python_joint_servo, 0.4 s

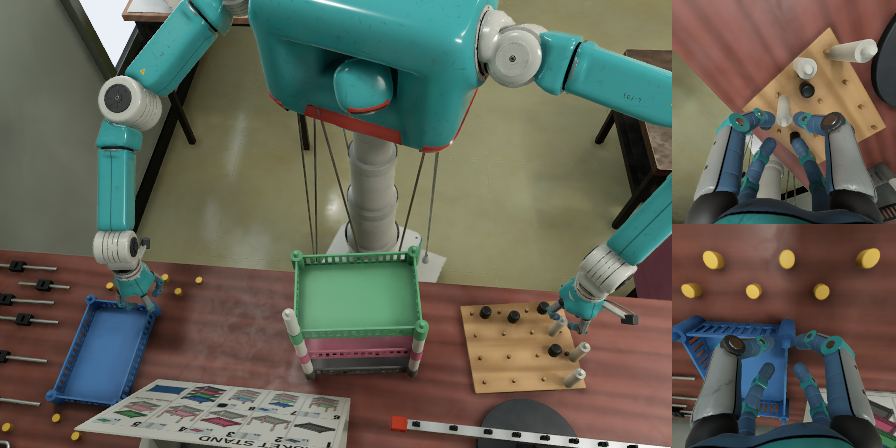R joints 56 38 -79 50 78 -55 -37, 554 -344 80, 11 -4 -99, 45 89 2, 35, tips 0 -24 123, 24 0 123, 0 25 123, -25 0 123. L joints 32 95 -88 108 -106 33 60, 227 542 120, 0 0 -100, 86 51 0, 31, tips 0 23 123, 22 0 123, 0 -22 123, -23 0 123. Torso joints 605. Base. Camera 788 326 1168, -46 -27 -85, -42 91 -6
right.servo_j([0.976, 0.659, -1.386, 0.870, 1.353, -0.965, -0.645])
right.gripper.move(0.035)
right.move_thumb(0.000, -0.024, 0.123)
right.move_index(0.024, 0.000, 0.123)
right.move_middle(0.000, 0.025, 0.123)
right.move_ring(-0.025, 0.000, 0.123)
left.servo_j([0.554, 1.662, -1.541, 1.889, -1.853, 0.576, 1.049])
left.gripper.move(0.031)
left.move_thumb(0.000, 0.023, 0.123)
left.move_index(0.022, 0.000, 0.123)
left.move_middle(0.000, -0.022, 0.123)
left.move_ring(-0.023, 0.000, 0.123)
torso.move(0.605)
base.move(0.000, 0.000, 0.000)

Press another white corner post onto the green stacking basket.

right.servo_j([0.976, 0.658, -1.386, 0.869, 1.353, -0.965, -0.645])
right.move_middle(0.000, 0.024, 0.123)
right.move_ring(-0.024, 0.000, 0.123)
left.servo_j([0.542, 1.635, -1.542, 1.866, -1.869, 0.567, 1.058])
